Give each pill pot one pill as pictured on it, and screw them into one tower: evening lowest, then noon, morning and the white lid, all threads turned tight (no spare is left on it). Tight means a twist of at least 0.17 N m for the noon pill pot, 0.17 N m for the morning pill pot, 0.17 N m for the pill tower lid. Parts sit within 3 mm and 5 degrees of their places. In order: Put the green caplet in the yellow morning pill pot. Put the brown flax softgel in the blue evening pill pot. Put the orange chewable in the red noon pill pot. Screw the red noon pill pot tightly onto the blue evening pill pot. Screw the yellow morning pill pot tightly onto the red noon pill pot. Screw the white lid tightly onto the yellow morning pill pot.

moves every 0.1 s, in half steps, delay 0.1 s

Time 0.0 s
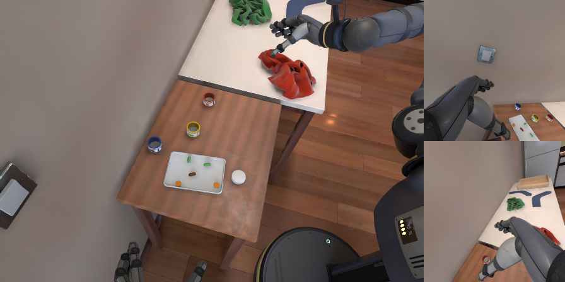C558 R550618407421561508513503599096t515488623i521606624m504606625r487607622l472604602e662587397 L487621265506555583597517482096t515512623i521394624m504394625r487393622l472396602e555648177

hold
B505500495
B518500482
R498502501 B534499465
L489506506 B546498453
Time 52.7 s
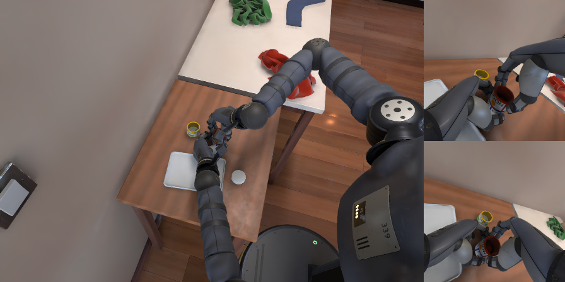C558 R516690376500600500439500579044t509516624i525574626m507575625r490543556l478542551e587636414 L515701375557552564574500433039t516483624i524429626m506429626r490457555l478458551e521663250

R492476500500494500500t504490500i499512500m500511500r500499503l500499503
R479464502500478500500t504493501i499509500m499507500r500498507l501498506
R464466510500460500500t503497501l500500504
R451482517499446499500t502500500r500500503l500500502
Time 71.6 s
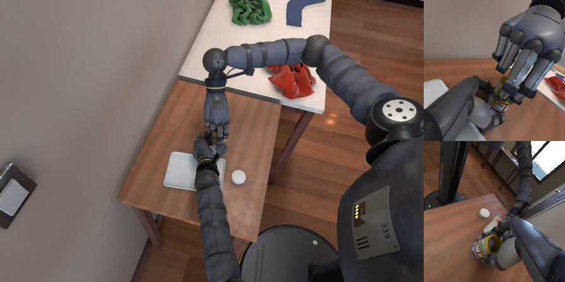C558 R516683375501600501491501400039t515520624i524573625m507574625r490540560l479539555e591632416 L515700375557552564575500433039t515484624i524430625m506430625r490457555l478458551e520663250

R499500501500606500500
R499500501500602503500r500501497l500501498
R500500500500592503500
R500500500499582501500
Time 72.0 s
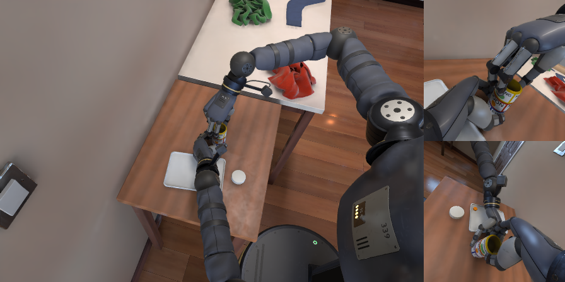C558 R516683375500600501426501432039t515520624i524573625m507574625r490541557l479540552e606627418 L515700375557552564575500433039t515484624i524430625m506430625r490457555l478458551e520663250

R497500500499578501500r500501499l500501499
R497500500500578500500
R499500499500578500500
R499500501500580500500r499501499l500501499
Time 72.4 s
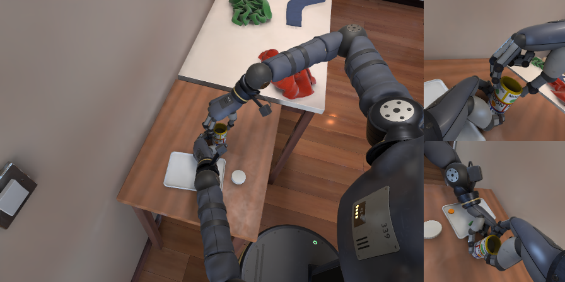C558 R516683375501600500402501482039t515519624i524573625m507574625r490542557l478541552e609626418 L515701375557552564575500433039t515484624i524430625m506430625r490457555l478458551e520663250

R499500501500588500500
R497500503501592501500
R496500502501590501500
R497500503501582501500
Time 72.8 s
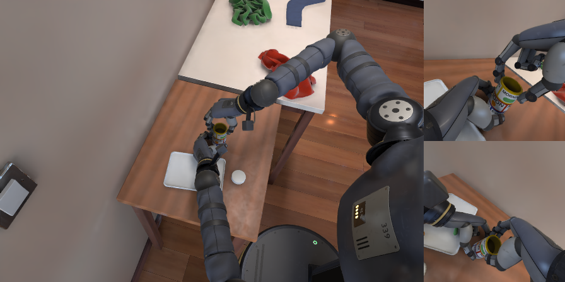C558 R516683375500600500411501545039t513519624i525572625m507574625r490543556l478542551e600632417 L515700375557552564575500433039t515484624i524430625m506429625r490457555l478458551e520663250

R499500501501570501500
R500500503501558499500t508532491i497486497r500501500e443518485
R500500503501544499500 Lt504462489
R500500503501530499500t512532491
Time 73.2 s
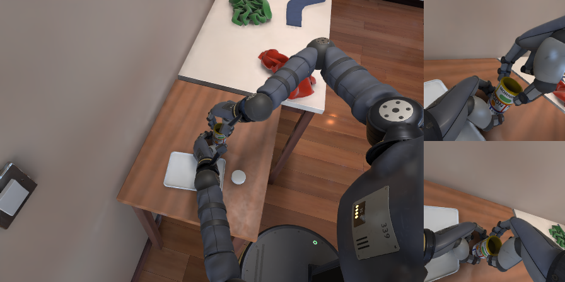C558 R516683375500600500437500577039t509519624i525571625m507574626r490543556l478542551e588636414 L516700375558552563574500433039t513483624i524430625m506429626r490457555l478458551e520663250

R500500503501516499500
Rt513533491m498483494
Lt506463489m499519493
hold
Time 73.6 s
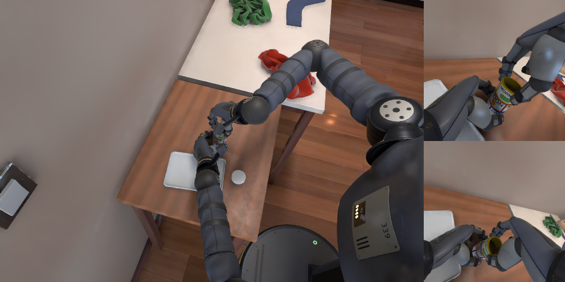C558 R516683375500600500441500581038t512519624i524570625m507574626r490543556l478542551e586637414 L516700375558552563574500433039t513483624i524430625m506429626r490457555l478458551e520663251

Rt508522495i499492498m499489496
Rt501505499i500498499m500497499
R500500503500500500500t499499500i500501500m500501500
Rt500498500i499503500m500502500
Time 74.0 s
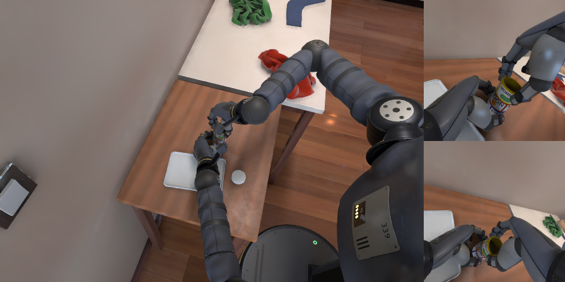C558 R516683375499600500441500581041t511517624i525571625m507575626r490543556l478542551e587637414 L516700375558552563574500433039t515484624i524430625m506429625r490457555l478458551e520663250

R501496501t500497500i499504500m500503500
R500490500500502497500t500496500i500506500m500505500r500499501l500500501
R501480499500498497500t502489500i500514500m500512500r500498503l500498504
R510466495500480500500t503492500m500508500r500497505l500499503
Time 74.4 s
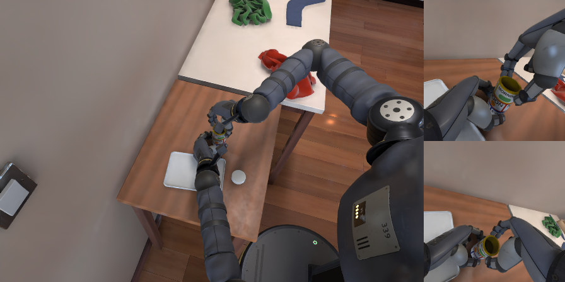C558 R516681375501600500441500581055t512511624i524580625m507582626r490542557l478541552e586636414 L515701375557552564575500433039t516484624i524430625m506430625r490457555l478458551e520663250

R519460491500462500500t503496500i499507500r500499506l501498505
R530470482500446500500l501500503
R539484473500436500500r500500504l500500503
R543496466500432500500r500500502l500500502
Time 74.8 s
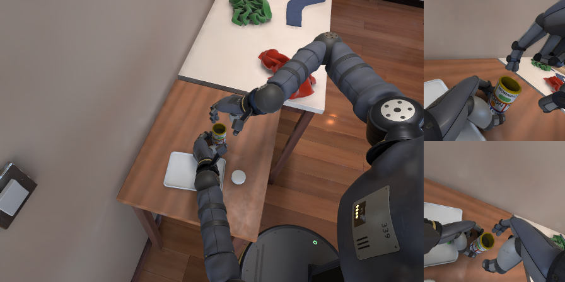C558 R522675372500600501416500554065t514507624i523587625m507586626r490541564l478540557e598630417 L515701375557552564575500434039t517484624i524430625m506430625r490457555l478458551e520663250

R541504462500432500500r500500502
R538514456497432500500l501500501
R533522449497434500500l501500501
R529528445499434499500
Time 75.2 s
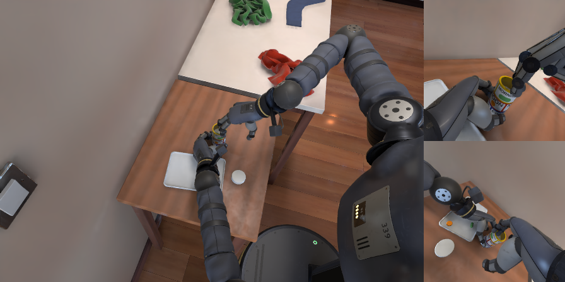C558 R530677362500600500400500507065t514507624i523587625m507586626r490541566l479540559e611625418 L515701375557552564575500433039t517484624i524430625m506430625r490457555l478458551e520663250

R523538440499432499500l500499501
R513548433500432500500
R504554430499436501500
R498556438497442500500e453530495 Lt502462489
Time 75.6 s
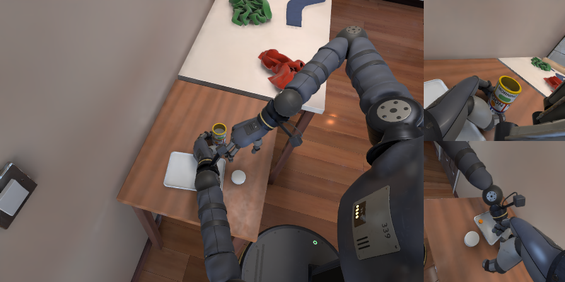C558 R533687348500600500409500459065t515507624i523587625m507586626r490541566l478539560e609629418 L515701375557552564575500434039t517484624i524430625m506430625r490457555l478458551e520663250

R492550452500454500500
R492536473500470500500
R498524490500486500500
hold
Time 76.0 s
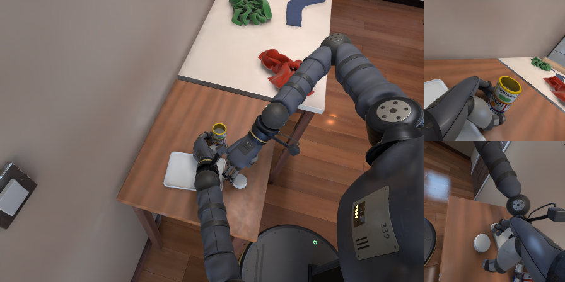C558 R532695342500600500422500438065t515507624i523587625m507586626r490541566l478539560e602634417 L515701375557552564575500433039t516484625i524430625m506430625r490457555l478458551e520663250

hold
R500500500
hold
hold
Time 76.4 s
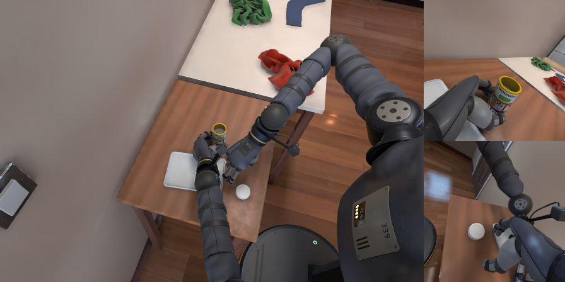C558 R532695342500600500421500438065t515507624i523587625m507586626r490541566l478539560e602634417 L515701375557552564575500434039t516484625i524430625m506430625r490457555l478458551e520663250

R501496499500496500500 L500500500500502500500t501465490i498519494m500516494
R503494494500490500500 Lt500484498i499509498m500507498
R504494487500484500500 L500500500500502500500t500501500i500499500m499500500
R506496479500478500500 L499500499t501501500i500498500m499498500
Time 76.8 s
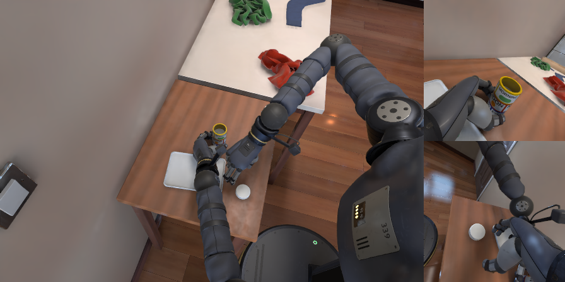C558 R533694340500600500426500433065t515507624i523587625m507586626r490541566l478539560e601634417 L515701375558552563574500433041t516486625i524430625m506429625r490457555l478458551e521663250

R509496470500472500500 L496498496t501502500i500497500m500497500
R510498466500466500500 L491494489500498500500t500503500i500496500m500496500
R509498464500462500500 L479488478t500507499i500490500m500490500r500501502l500501501
R504498466500460500500 L469484469500502500500t499509499i500485500m500485500r500502506l501502506
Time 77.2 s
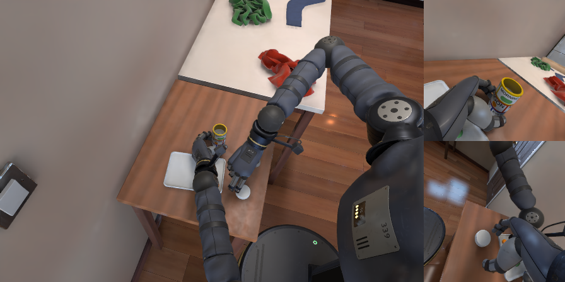C558 R535694334500600500444500417065t515507624i523587625m507586626r490541566l478539560e596635416 L513700373557552564574500433052t516490624i524423625m506423626r490457556l478459551e519663248

R502498472499466499500 L461476472499518499500t499506500r500501504l500501505
R501502479499474499500 L465472484499532499500m501494500r500503504l500501503e507498522
R500508489500484500500 L486480498503526500500t500499500r500502504l500500502e504490528
R500510497500492500500 L503494506t500499500e498490517
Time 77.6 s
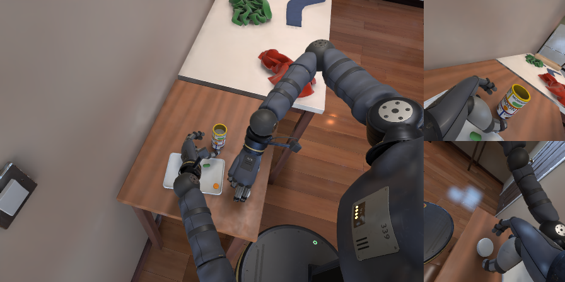C558 R535694329500600500461500408065t515507624i523587625m507586626r490541566l478539560e591637415 L507695368566551555564499423069t515496624i524412625m506412626r490460561l478460556e520663248

R501506499 L506502505500502500500t500499500l501500502
Lr500500502
R501500499500500500500 L500500500500500500500l501500502
hold
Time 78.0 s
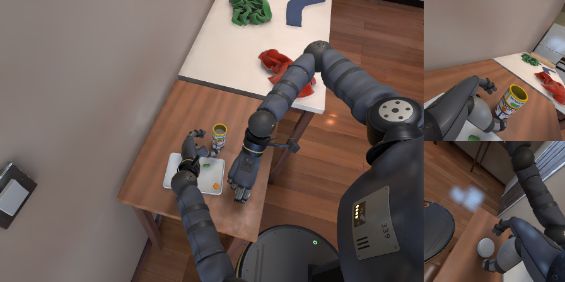C558 R535695329500600500463500407065t515507624i523587625m507586626r490541566l478539560e590638414 L508695369567551553562500422068t515495624i524412625m507412626r490460565l479460559e520661251

R500500500 Lr500499501
Ll500501501
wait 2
R500506500t500506500i500495500m500495500 L507506504t500494500i500505500m500505500
R500514500 L516512509e502500504
R501522501i500495500m500495500 L525518515t500495500i500505500m500505500e502498510
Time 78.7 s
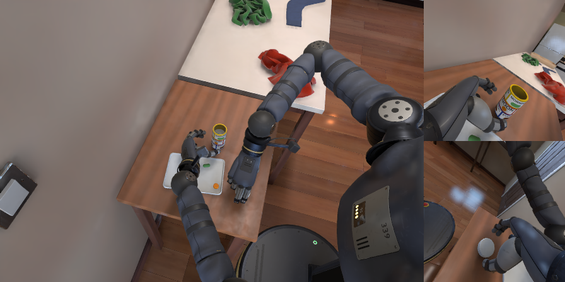C558 R535696329500600500463500407059t515510624i523584625m507583626r490541566l478539560e590639414 L509696370567551553562500422063t515492624i524415625m507414626r490460566l479461560e520662251

R501526501t500504500i500495500m500494499 L526520519t500495500i500505500m500505500e508500515
R500522500t500504500i500495500m500494499 L526518519i500505500m500505500
R501516499t500504500i500495500m500495500 L520514513t500496500i500505500m500506500
R500510500t500504500i500495500m500495500 L510508507t500496500i500505500m500506500
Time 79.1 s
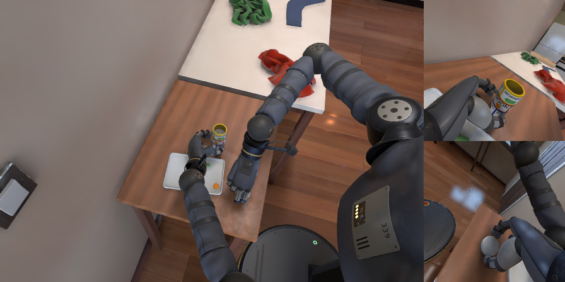C558 R535701329500600500463500407047t515515624i523578625m507576625r490541566l478539560e590640414 L514700373567551553562500422051t515486624i524421625m506421626r490460566l479461560e522662254

Rt500504500i500495500m500495500 Lt500496500i500505500m500506500
R500500500t500499500i500495500m499500500 Lt500496500i500505500m500506500
Rt501505499i500498499m500498499 Lt500501500i500505500m500501499
R500500500t502521496i499492498m500491497r500500498l501501498 Lt500493499i499503499m500504498l500500499
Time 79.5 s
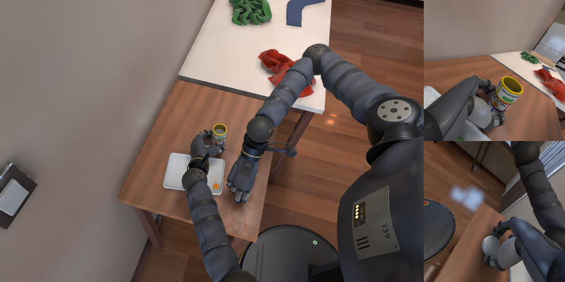C558 R535702329500600500463500407043t515516624i524573626m506574625r490541566l478539560e590640414 L515700374567551553562500422043t515485625i524426626m507426626r490460566l479461560e522663255

Rt503534491i499486497m500485495r500500497 L500502500t501478496i499508498m499510497r500500497l500500498
Rt503536489i498483496m499483494r500500497l501500497 Lt503465490i498514496m499515495l501500497
Rt503536488i498481495m499481494r500500497l501500497 Lt503463488i498517496m499517494r500500497
Ri498480495r500500497 Lt503463488i498518496m500518494r500500497l501499497
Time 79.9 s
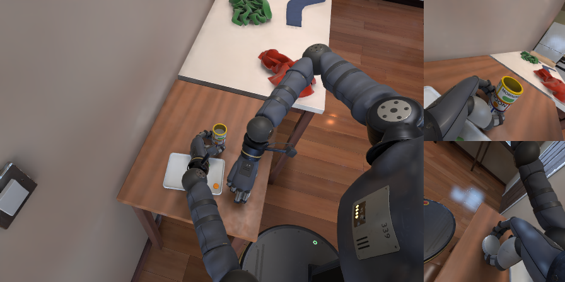C558 R535702329500600500463500407038t515520624i524573625m506573625r490541563l479539557e590640414 L515701374567551553562500422040t516482624i524427625m506427625r490460564l479461558e522663255

Rr500500497l500500498 Lm500519494r500500497
R500498500t502533489i498482495m499483494r500500497l500500498 Li498519495r500500497l500500498
R500492500t502529492i498485497m500485496l500500498 Lr500500497l500500498
R500482503500498500500t501525493i498487497m500486496r500501497l500501498
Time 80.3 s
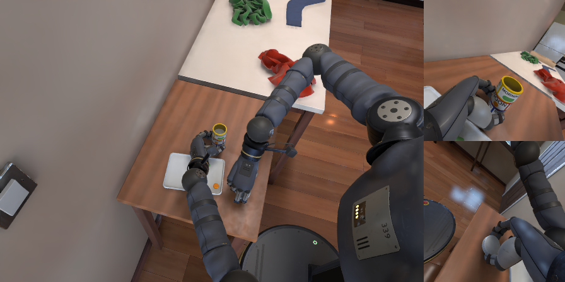C558 R535701329500600500463500407038t515520624i524573625m506573625r490540559l479540554e590640414 L515701374567551553562500422040t516482624i524427625m507427625r490460560l479461555e522663255

R500466511500486500500t501523494i498488497m500487496l500501498 Lr500499497l500499498
R501450523500472500500t501521495m499488496
R498442547500458500500t501520496i499489498r500501499l500501499
R494442571500446500500t501520496i499490498m500489497 Lr499499499l500499499
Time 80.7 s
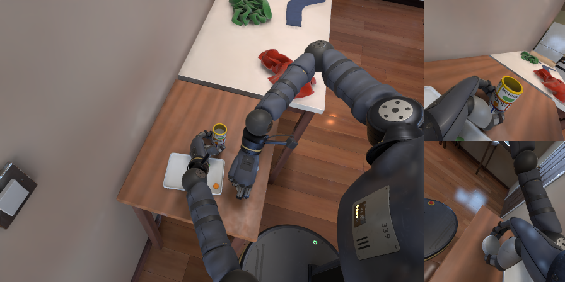C558 R535693332500600500477500403039t515519624i523573625m506572625r490541557l478541552e591635415 L515701374567551553562500422040t516482624i524427625m507427625r490459557l479460552e522663255

R486444585500438500500t501520496m500490497r499501499
R477446593501438499500t501520496i499491498m500491497r499501499
R466450596500438497500t501519496e464482494 Lt502463488r500498499l500499499
R456454598500440497500
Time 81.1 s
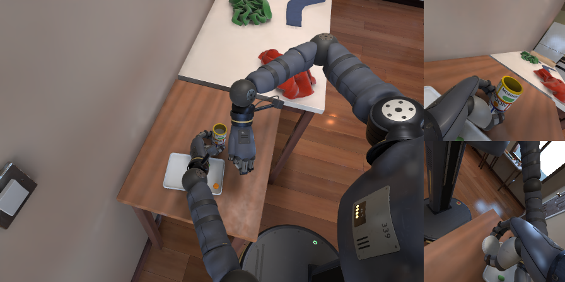C558 R532681351499600500520500402039t515518624i524572625m506572625r490542556l478541551e588631415 L515701374567551553562500422040t516482624i524427625m507427625r490458556l478459551e522663255

R447460593501444499500
R444468584501448499500
R447482569501454499500
R458498551503462500500i499492498
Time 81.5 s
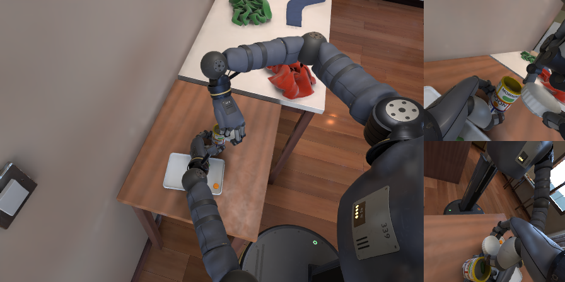C558 R522674368500600499553499415039t515518624i524572625m506572625r490543556l478541551e579630412 L515701374567551553562500422040t515482624i524427625m507427625r490457556l478458551e522663255

R473512529503476500500
R489516512503488500500
R497512503
hold
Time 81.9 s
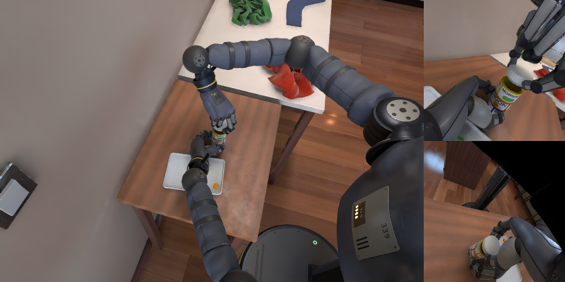C558 R516675375500600499569499427039t515518624i524573625m506572625r490543556l478541551e571631409 L515701374567551553562500422040t515482624i524427625m507427625r490457556l478458551e522663255

hold
hold
hold
R499504499
R500508497
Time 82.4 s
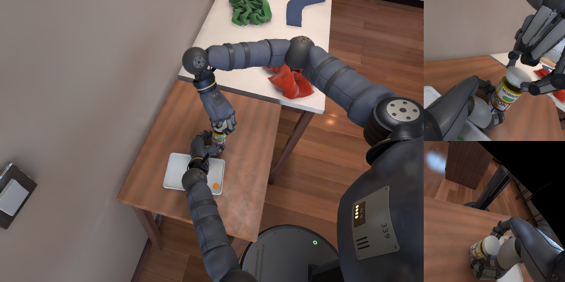C558 R516676375500600500569500427039t515518624i524573625m506572625r490543556l478541551e571631409 L515701374567551553562500422040t515482624i524427625m507427625r490457556l478458551e522663255

R500510497
R500510500
R500508500
R500506500
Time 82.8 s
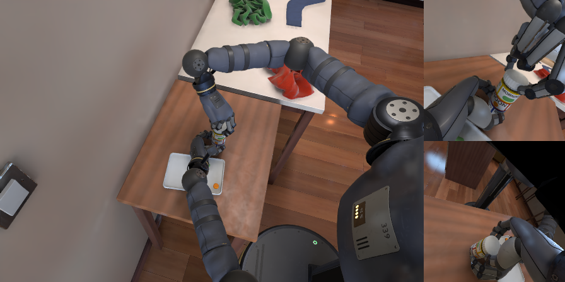C558 R516678374500600500569500427039t515518624i524573625m506572625r490543556l478541551e571632408 L515701374567551553562500422040t516482624i524427625m507427625r490457556l478458551e522663255

R500504500500508500500
R500502500500520500500
R500502500500540500500
R500502500500560500500e548494522
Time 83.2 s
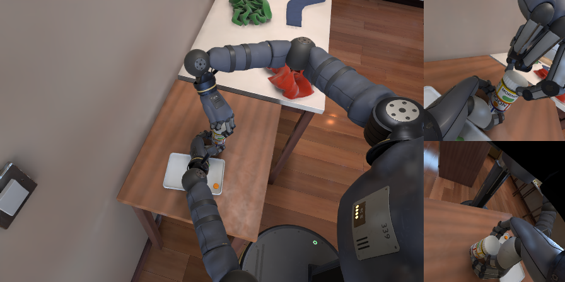C558 R516678374500600500557500418039t515518624i524573625m506572625r490543556l478541551e574632410 L515701374567551553562500422040t515482624i524427625m507427625r490457556l478458551e522663255

R499502501500584500500
R499502501500600500500
R499502501500608500500
R499502501499608501500
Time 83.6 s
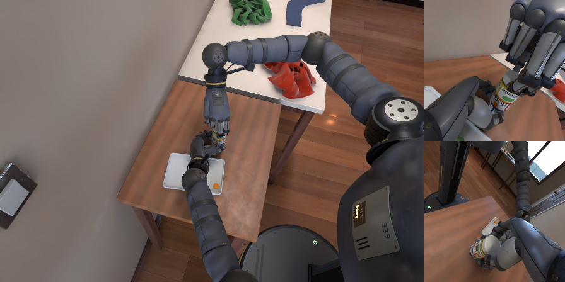C558 R516678374501600501492501400039t515518624i524573625m506572625r490543556l478541551e590630416 L515701374567551553562500422040t515482624i524427625m507427625r490457556l478458551e522663255

R499502501499608501500
R500502503500604500500
R499502501500596500500
R500502500500586503500
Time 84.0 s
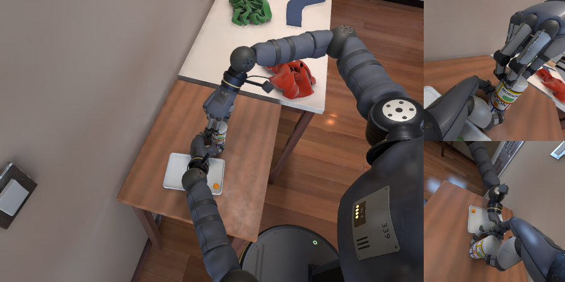C558 R516678375501600500426501433039t515518624i524573625m506572625r490543556l478541551e606626418 L515701374567551553562500422040t515482624i524427625m507427625r490457556l478458551e522663255

R500502500499582501500
R500502500500580500500
R499502501500580500500e494496500
R499502501500584500500
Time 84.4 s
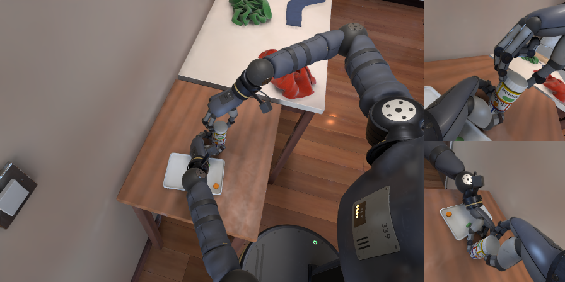C558 R516678375501600500401501485039t515518624i524573625m506572625r490543556l478541551e609625419 L515701374567551553562500422040t515482624i524427625m507427625r490457556l478458551e522663255

R499502501500592500500
R499502501500600500500
R499502501500606500500
R499502501501598501500e404528480
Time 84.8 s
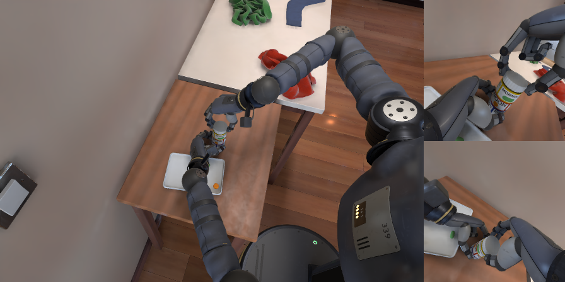C558 R516678375500600499416501554039t515518624i524573625m506572625r490543556l478541551e597629417 L515701374567551553562500422040t515482624i524427625m507427625r490457556l478458551e522663255

R499502501503576500500
R499502501501550499500
R499502501501524499500
hold
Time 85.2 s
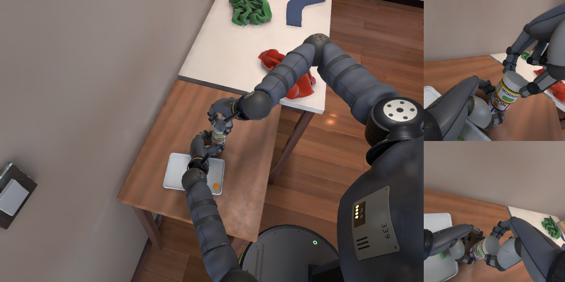C558 R516678375499600500443500582039t515518624i524573625m506572625r490543556l478541551e585632414 L515701374567551553562500422040t515482624i524427625m507427625r490457556l478458551e522663255

hold
hold
R500500500500498500500t500511499i499495500m500495499
R500500500500496500500t500502500i500499500m500499500
R500500500500490500500t500499500i500501500m500501500 Lm499518494
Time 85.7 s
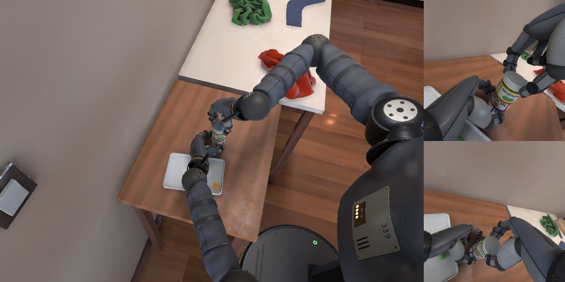C558 R516678375500600500442500582040t514518624i523573625m506573625r490543556l478541551e585632414 L515701374567551553562500422040t515482624i524427625m507427625r490457556l478458551e522663255

R500500500500480500500t500498500i500503500m500503500
R500502500500458500500t500497500i500504500m500504500
R500502500500436500500t500495500i500506500m500507500r500499501l500499501
R500500500500414500500r501497503l500499504
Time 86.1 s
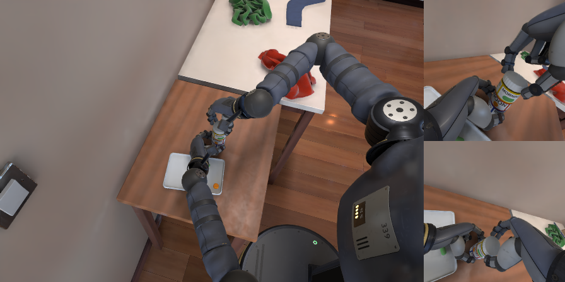C558 R516679375500600500430500571046t515515624i523576625m506575625r490543556l478541551e590631416 L515701374567551553562500422040t515482624i524427625m507427625r490457556l478458551e522663255

R501498499500402500500t500499500i500503500r500498506l500499503
R500498500499402501500l501499505
R500498500497408500500i500501500r500500503l501499504
R499498501499414501500r500500502l501499504
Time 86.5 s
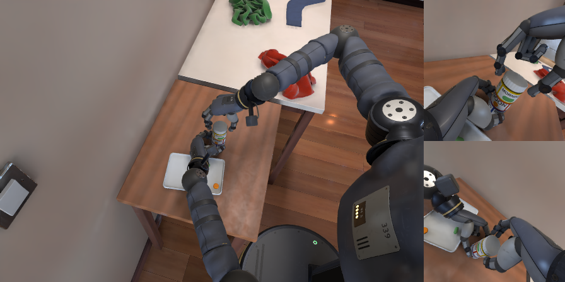C558 R516679375501600501400501504054t515512624i524580625m506581625r490540562l478540556e608625419 L515701374567551553562500422040t515482624i524427625m507427625r490457556l478458551e522663255

R497498500499418501500r500500502l500500502
R499498499499420501500r500500502
R500498500499420501500r500500502l500500501
R500500500499416501500r500500502e467502500
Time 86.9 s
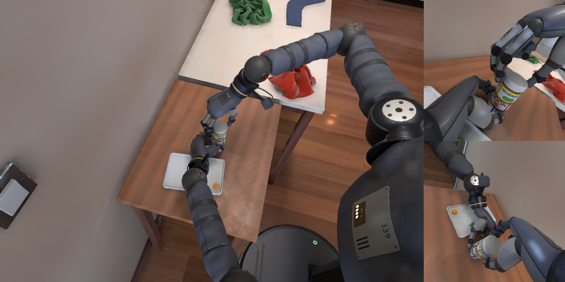C558 R516678375500600500415501447054t515512624i524581625m506581625r490540564l478539559e608625418 L515701374567551553562500422040t515482624i524427625m507427625r490457556l478458551e522663255

R500500500500410500500
R499500499500402500500
R500502497499396499500
R501500499500392500500
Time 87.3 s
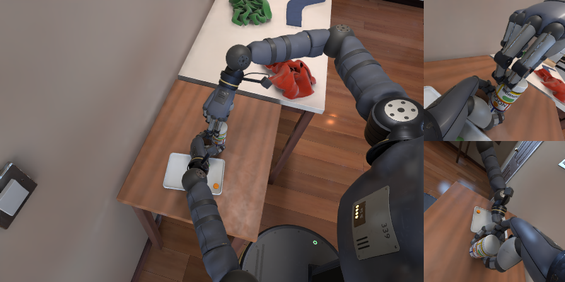C558 R516678375500600500467500405054t515512624i524581625m506581625r490540566l478539560e594628417 L515701374567551553562500422040t515482624i524427625m507427625r490457556l478458551e522663255

R501500499500392500500
R500500500500392500500e407508468
R500500500501402499500
R500500500503424500500
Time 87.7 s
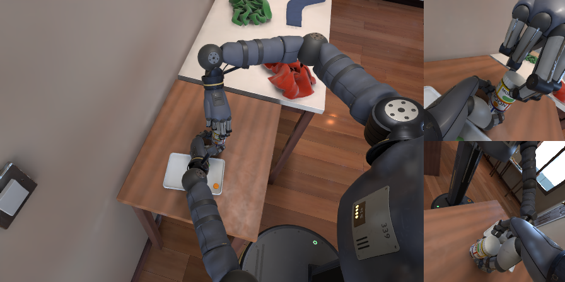C558 R516678375500600499544499410054t515512624i524581625m506581625r490540566l478539560e576631411 L515701374567551553562500422040t515482624i524427625m507427625r490457556l478458551e522663255

R500500500503452500500
R501500501501478499500
hold
hold
